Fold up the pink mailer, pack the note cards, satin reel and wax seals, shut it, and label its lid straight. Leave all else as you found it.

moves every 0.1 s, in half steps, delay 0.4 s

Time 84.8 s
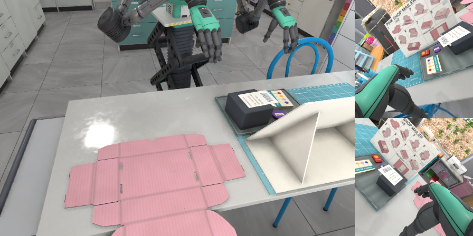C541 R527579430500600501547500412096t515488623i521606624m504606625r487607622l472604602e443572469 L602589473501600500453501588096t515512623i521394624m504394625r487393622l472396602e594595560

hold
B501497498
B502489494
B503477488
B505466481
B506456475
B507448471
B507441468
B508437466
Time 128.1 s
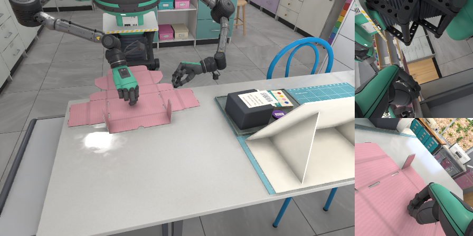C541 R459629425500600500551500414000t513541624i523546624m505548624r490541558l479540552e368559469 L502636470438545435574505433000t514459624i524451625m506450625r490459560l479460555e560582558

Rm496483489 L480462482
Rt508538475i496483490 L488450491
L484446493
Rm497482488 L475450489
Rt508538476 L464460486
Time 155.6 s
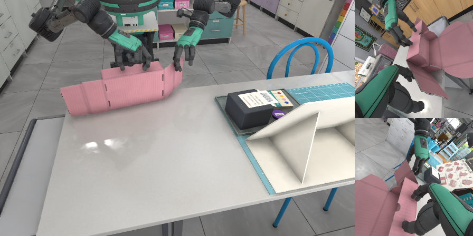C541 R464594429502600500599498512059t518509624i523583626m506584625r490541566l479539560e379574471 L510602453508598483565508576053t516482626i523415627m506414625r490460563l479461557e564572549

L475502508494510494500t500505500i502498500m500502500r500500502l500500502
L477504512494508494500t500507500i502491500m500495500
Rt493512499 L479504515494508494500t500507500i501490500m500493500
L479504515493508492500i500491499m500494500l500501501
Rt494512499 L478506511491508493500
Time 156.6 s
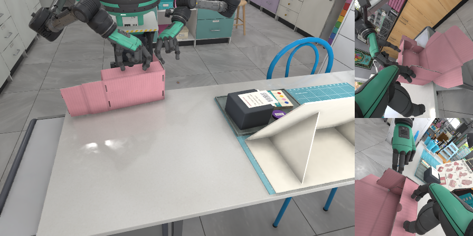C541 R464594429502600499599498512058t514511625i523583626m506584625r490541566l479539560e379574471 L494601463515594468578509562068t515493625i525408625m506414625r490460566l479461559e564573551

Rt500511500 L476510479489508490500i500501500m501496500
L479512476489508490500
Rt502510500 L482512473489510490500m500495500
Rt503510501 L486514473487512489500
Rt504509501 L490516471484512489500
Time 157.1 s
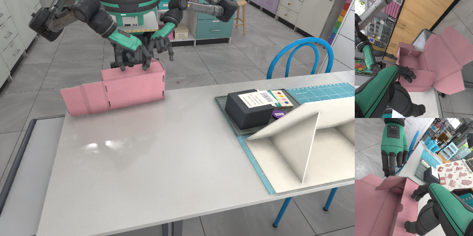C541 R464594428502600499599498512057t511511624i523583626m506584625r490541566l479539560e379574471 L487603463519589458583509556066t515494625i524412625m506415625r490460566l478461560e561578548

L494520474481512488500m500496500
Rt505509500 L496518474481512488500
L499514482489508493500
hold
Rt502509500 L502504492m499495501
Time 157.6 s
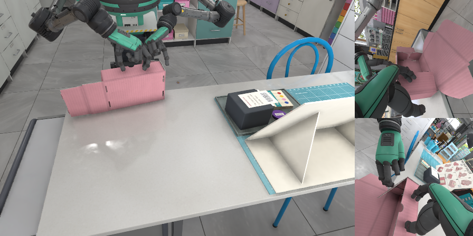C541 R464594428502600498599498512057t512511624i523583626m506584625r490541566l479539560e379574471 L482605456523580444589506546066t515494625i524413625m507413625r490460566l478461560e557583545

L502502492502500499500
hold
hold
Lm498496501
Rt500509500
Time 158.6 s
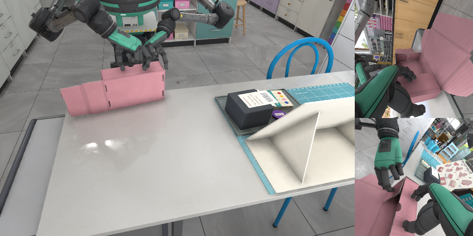C541 R464594428502600499599498513058t517510624i523583626m506584625r490541566l479539560e379574471 L482607454524574437591505540067t515494625i524413625m506412626r490460566l478461560e557584545

L514530473471502482500r500500502l500500502
L515528475469500483500t498519502i501494501m499497503
L514528476468498484500t499506500r500500501
L513526478468498484500t500497500i500505500m499500501
Rt499509501 L512524481469498486500t501490499i500503500m500504499
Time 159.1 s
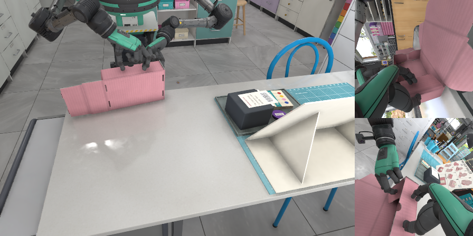C541 R464594428503600499599498513057t516511624i523583626m506584625r490541566l479539560e379574471 L482610448527555421594503534039t516476624i523422625m507421624r490460564l479461558e555588549

L510520482472498489500r500500498l500500499
L507516484479496492500t500492499i500502500m500505499
L504510486484496493500t500495499i500503499m500505499r500499498l500499498e469528518
L504508486487496494500t500496500i500504500e473522514
Rt497509500 L502506487488496495500t500497500i500504500m500504500e472522512
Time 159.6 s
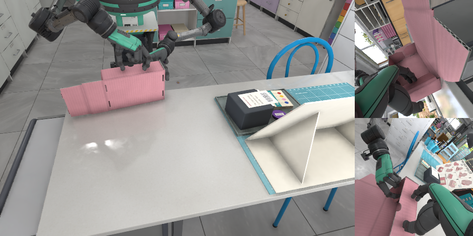C541 R464594428502600499599498512058t517510624i523583626m506584625r490541566l479539560e379574471 L485614444532529410594500533051t515484625i524421626m506417626r490460566l479461559e549595556

L502504487488496495500m500503500e470522513
Rt496510499 L502502487491496496500t500497500i500504500m500504500e469522511
L504502486491496496500t500497500i500504500e469520511
L505504488492496498500m500503500r500500499e474516511
L506504490495498499500t500496499i499504499m500503500e480512509
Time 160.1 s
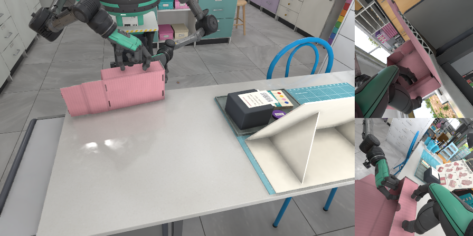C541 R464594429502600499599498512058t518510625i523583626m506584625r490541566l479539560e379574471 L484615442535511407594500535037t516475624i524424625m506423625r490459563l478460557e540604563

Rt496510500 L507502491t500494499i499504499m500503500
L508502493t500493499i499505500m500503500
L509502495500498500500t500492499i500505500
L510502497t501492498i500506499m500504499l501500499
L510502497t501491498i500508499m500506499
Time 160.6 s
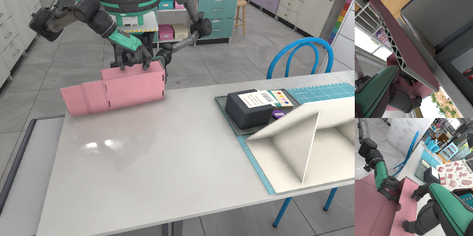C541 R464594429502600499599498512058t517510624i523583626m506584625r490541566l479539560e379574471 L484615441537503407593500537033t515474624i524427625m506427625r490459563l478460557e535607565

L509502495t501491497i499508498m500506498r500500499
L509502495t500490498i499508499m500506499l500500499
Lt500489497i499507498m500505499
Rt498509500 Lt500489497i499507499m500505499
Lt500487496i499508498m500506498
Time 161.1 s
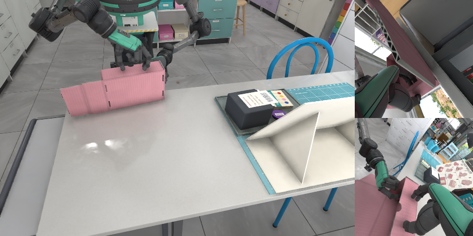C541 R464594428502600499599498512058t515510624i523583626m506584625r490541566l479539560e379574471 L486615441537502407593499537023t516468623i524430625m506431624r490459562l479460556e534607566

L504504495t501486495r500500499
Lt501485495i499507499m500505499l500500499
Lt501484494i500507498m500505499
Lt501483494m500505499
Rt499509501 Lt501481493i499507498m499506498
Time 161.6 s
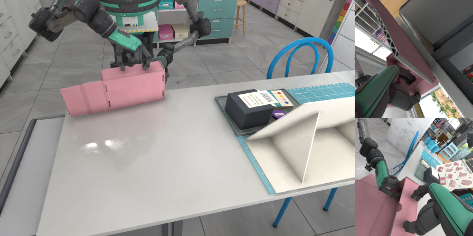C541 R464594428502600499599498512058t515510624i523583626m506584625r490541566l479539560e379574471 L486615441538502407593499538015t516465623i523436624m506436623r490459561l479460556e535607567

Lt501480492
Lt501479491i499507498m499506498r500500499
Lt502477490i499507498l500499499
Lt502476490i500507498m500506498
Rt499510500 Lt502475489i499507498
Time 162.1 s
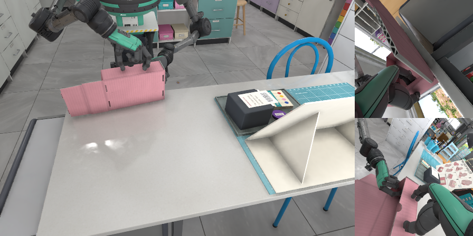C541 R464594429502600499599498512058t515510624i523583626m506584625r490541566l479539560e379574471 L487615441538502408592499538008t516463623i523440624m506440623r490458560l479460555e535607567

Lt501485494i500504499m500503499
Lt500498499i499501500m500501500
Rt500510499 Lt500501500i500499500m500499500r500500501
Lt500502500i500498500m500498500
Lt500501500i500498500m500497500
Lt500501500i500498500m500497500
Lt500501499i500498499
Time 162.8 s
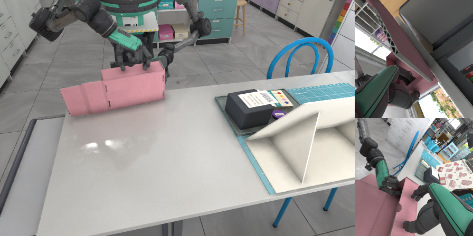C541 R464594429502600499599498512058t515510625i523583626m506584625r490541566l479539560e379574471 L487615442538502408592499538006t516462623i523442624m506442623r490458559l478459554e535607567

Lt500500499
Lr500499500
hold
Li499500500
hold
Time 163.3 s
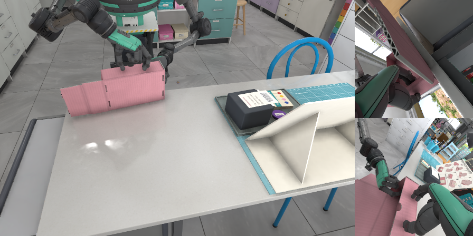C541 R464594428502600499599498512058t516510624i523583626m506584625r490541566l479539560e379574471 L486615441538502407593500538014t515467623i523438624m506438623r490457560l478459554e535607567

Rt499509501 Li499501500m499501499r500501500
Rt498509501 Li500501500
L500502493
L499502491i500501500
L498504489t500499500
L498504489t500498499i500501500
Rt498510500 L498504489503502501500t500504502i501499502m502499503r500502507l501502506
L500504488i501495502
Li501495501m501501502
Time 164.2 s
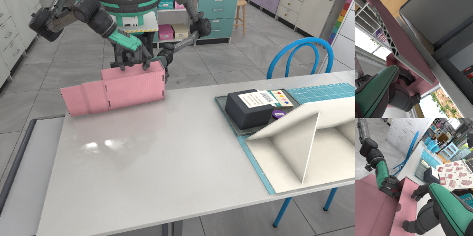C541 R464594428502600499599498512058t516510625i523583626m506584625r490541566l479539560e379574471 L486615441538502407593500538015t516467623i522437623m505438622r490457559l478459554e535607566

L505504492t500499500i501499500m500499500
Rt501509500 L508504493t501484495i500508498m500506497r500500501l500500499
Lt503467487i498517495m499514494r500500499l500500498
Rt502508500 L509504492t506455476i497523491m499521489r500500497l501500497
L509504495501500502500i497517493m499516492r499500498
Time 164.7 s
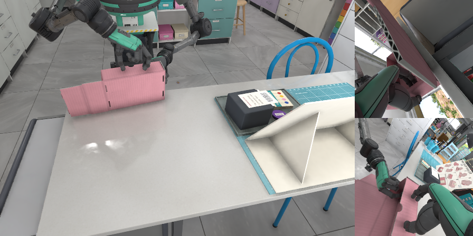C541 R464594428502600499599498512057t514511625i523583626m506584625r490541566l479539560e379574471 L485615440537503407593499537023t515472625i523433625m506437625r490460564l479461559e535607565

Rt503508500 Lt506459476i498512495r499499498l501499497
Lt505460477m498512495r500499498
Lr500499498l500500498
L502504492m498513494r500499498l500500498
hold
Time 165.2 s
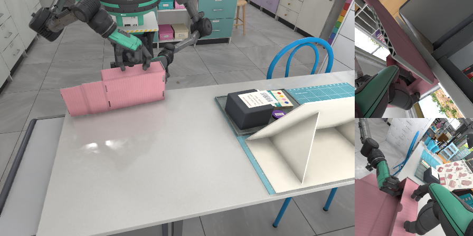C541 R464594428502600499599498513058t514511624i523583626m506584625r490541566l479539560e379574471 L487615440537502407593499537004t516464623i523446622m508446621r490458561l479461557e535607565

Li498514494m497514493r500500498l500499498
hold
hold
R502508496503502494500t502507500i500502500m500501500
R505482497504508495500t502500501i500507500m500507500 L503504489i496513494r500500499l500499499
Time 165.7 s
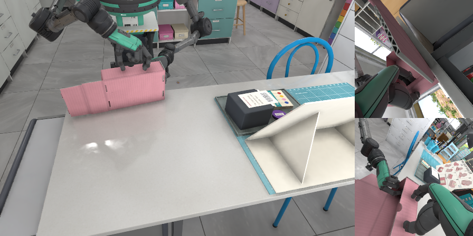C541 R464594428502600499599498513058t515510624i523583626m506584625r490541566l479539560e379574471 L487615441537503407593500537003t515463623i523445623m504445622r490456558l479460553e535607566

R515466498504522495500t502492501i500513500m500512500 L505504485501502502500
R523462503503542498500t501485501m500511500 L506502487500504500500
R535476505504564502500t499487500 L510502485500506500500i497515493m504515491
R546492503504582507500t498493499 L514504480500506500500
R552502502505592509500t498497499 L513504478501506502500t505463478
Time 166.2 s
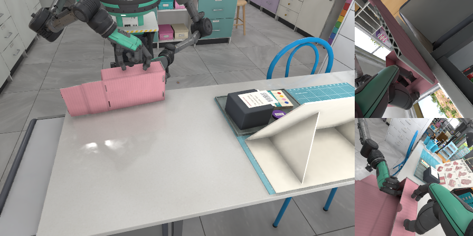C541 R465591428503600500600497508060t516513625i523587626m506588625r490541566l479539560e379573471 L487615439537503407593500537003t514462623i524445623m501444623r490457556l478459552e536606565

R552504502505594509500 L511504484501506502500m496514492
R552504502505594509500 L507504491
R553502503505596509500e585474494 L504504495
R553502503504596511500e599466499 Lm500516491
R550502503504588511500e599452502
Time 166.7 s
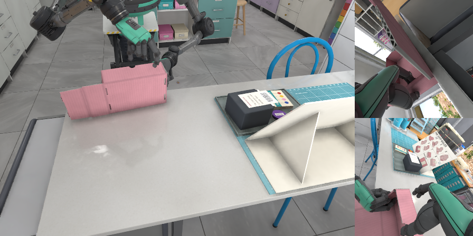C541 R474588429499600504588502452083t515498625i523596626m506596625r490541566l479539560e383572470 L489615435533503406595500533003t515462623i523444623m510444623r490456556l478459551e538605562

R533504504501556506500e562462503
R510500501499522503500 Lm495514492
hold
hold
Lt507463478m502516491
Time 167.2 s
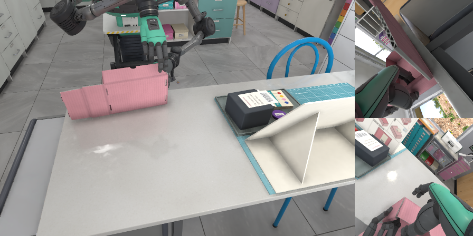C541 R488588430497599511517512402084t515497625i523596626m506596625r490541566l479539560e407562469 L490615434531503405595500531003t514462623i523444623m510444623r490456556l478459551e539605561

hold
R501500502
Lm496515492
hold
hold
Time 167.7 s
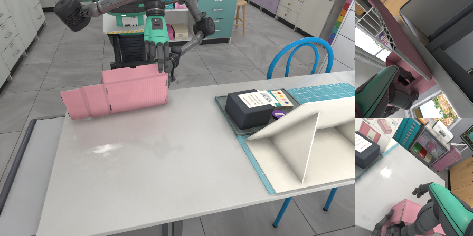C541 R489588430497599511513512402084t515497625i523596626m506596625r490541566l479539560e407562469 L490616434531503405595500531003t513462622i522444623m503444623r490456556l478459551e539605561

hold
hold
R501520502
R499540503500498500500 L500500500500500500500m504516491
R497546502498496501500
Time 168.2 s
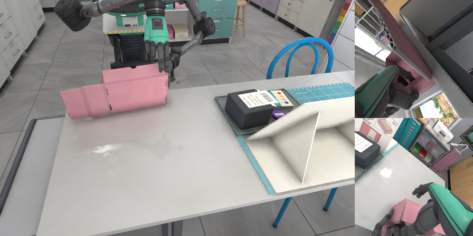C541 R489588430497599511513512402084t515497625i523596626m506596625r490541566l479539560e408562469 L490616434531503405595500531003t513462622i522444623m500444623r490456556l478459551e539605561

R498540501497496499500t500502500i500498500m500497500
R498528501t500508500i500493500m500492500 Li498516492m497514492
R500516500500498500500t500511500i500489500m500488500 L500504500
R500506500t500511500i500489500m500488500
Rt500510500i500489500m500501500
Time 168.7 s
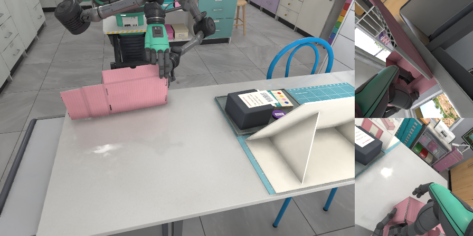C541 R488597430497599510515511402083t515498625i523596626m506596625r490541566l479539560e406566470 L490615434531503405595500531003t515462623i522444623m509444623r490456556l478459551e539604561

Rt501507500i500498500m500496499
Rt502526498i499490500m500487498r500500498l500501498
Rt504543491i498480498m500477495r500500497l501500497
Rt504548487i498476497m499474494l501501497
Rt506542485i498471494m499471492r500500497l501501497
Rt505537487i498469493m499470492r500500497
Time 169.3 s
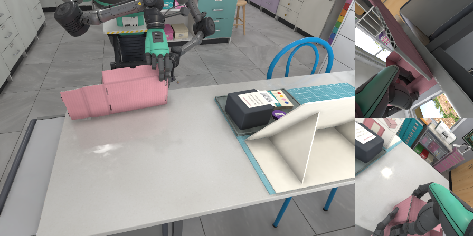C541 R488599430497599510516510402066t515507625i524586626m506589625r490541566l479539560e405567470 L490615434531503405595500531003t514462623i523444623m506444623r490456556l478459551e539605561

Rt504533488l500500498
Rt504533489r500500497l500500498
Rt504532490i498470494l500500498
hold
Rt504530491i499472494m500473492r499501498l500501498
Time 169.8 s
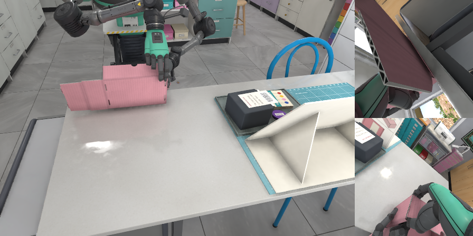C541 R488599430497600509516509402046t515524622i523584626m506585625r490541561l479540555e405568470 L490615434531503405595500531003t514462623i523444623m506444623r490456556l478459551e539604561

Rt504528492i499473495m500473493
Rt503521495i499479497m500480496
Rt501508499i499493500m499493499r500500501l500499501
Rt499500500i499501500m499500500r501499501l500499501
Rt500499500i499501500m499501500
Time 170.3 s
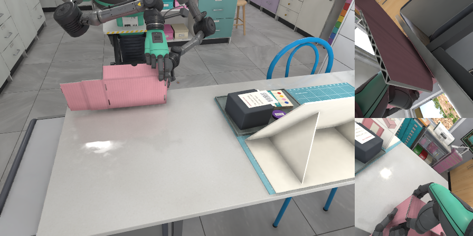C541 R488599430497600508516509402047t515522623i524584626m506584625r490541557l479541552e405568470 L490615434531503405595500531003t514462623i523444623m506444623r490456556l478459551e539604561

Rt501499500i499501500m500501500 Lt508462478i497515494
Rt501499500i500501500m500501500
Rt502493501i500505500m500504500r500500501l501500501
Rt502481501i501512500m500511500r499500503l501499502
Rt503475501i501514500m500514500r500499504l501498503
Rt503476499i500507500m500507500l500499505
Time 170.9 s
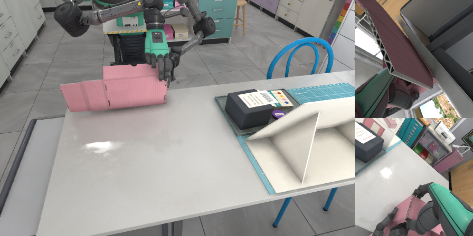C541 R488599430497600509516510402053t513519623i523587626m506588625r491540558l478540553e405568470 L490615434531503405595500531003t514462623i523444623m506444623r490456556l478459551e539604561

Rt501491500i500499500m501500500r500500502 Lt507463478i498517492m499515492
Rt500502500i500495500m500496500r500500502
Rt499506501
Rm500498500r500500502l500500501
hold
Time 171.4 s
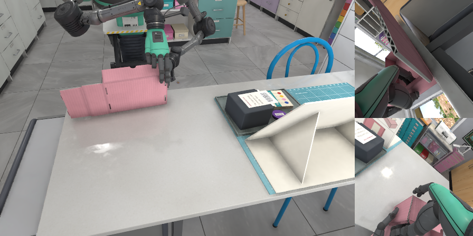C541 R488599431497599510516511402092t516494624i524601626m506601625r491539562l479538556e405568470 L490615434531503405595500531003t514461623i522444623m506443623r490456556l478459551e539604561

hold
Rr499501501
hold
hold
Lt507463477i493515492
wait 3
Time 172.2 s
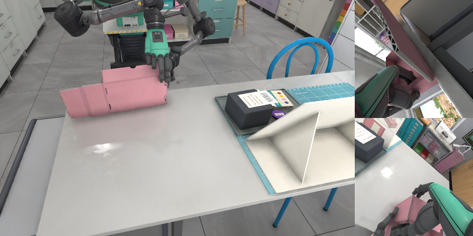C541 R488599431497599510516511402084t515497624i524596626m506597625r490540566l478539559e405568470 L490615434531503405595500531003t516462623i527444623m509444623r490456556l478459551e539605561

hold
R499498498
R501492497
R501484497
R502474499
R501468497
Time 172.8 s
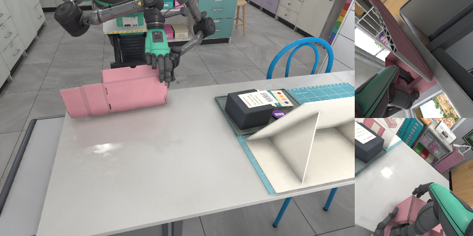C541 R488599430497599510516511402084t515497624i524596626m506597625r490540566l478539559e405568470 L490615434531503405595500531003t515461622i520444623m509444623r490456556l478459551e539605561

R501478497 Li500517492m496516491
hold
hold
Li495514494m495517491
hold
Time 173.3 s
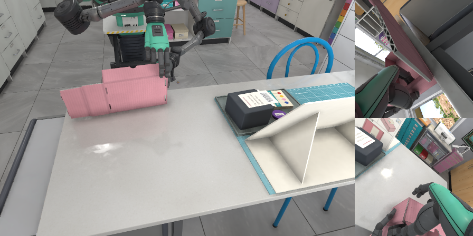C541 R489593430497599510516510402084t515497624i524596626m506596625r490540566l478539559e406565470 L490615434531503405595500531003t515461623i522444623m509444623r490456556l478459551e539604561

R501514502500502500500
R499528503 Li498517492m497517491
R499532503500504500500
R501524502
Li496515493m501514493
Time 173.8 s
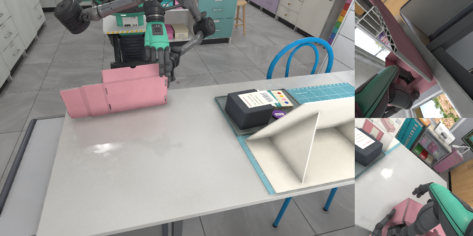C541 R489594430497599510516510402084t515497624i524596626m506596625r490540566l478539559e406565470 L490615434531503405595500531003t515461622i521443623m508443623r490456556l478459551e539605561

hold
R500500500
Rt500505500i500496500m500495500 Lt509464478i498517492
Rt500511500i500490500m500489500
Rt500511500i500489500m500488500
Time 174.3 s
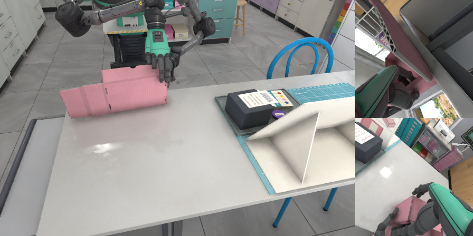C541 R489599431497599510514510402084t515497624i524596626m506596625r490540566l478539559e406568470 L490615434531503405595500531003t514461622i522443623m502443623r490456556l478459551e539604561

Rt500511500i500490500m500488500
Rt500498500i500490500m500501500
Rt501516500i499494500m500492499r500500499l501500499
Rt502536495i499486499m500483497r500500497l501501498
Rt504551487i498479497m499476494l501500497
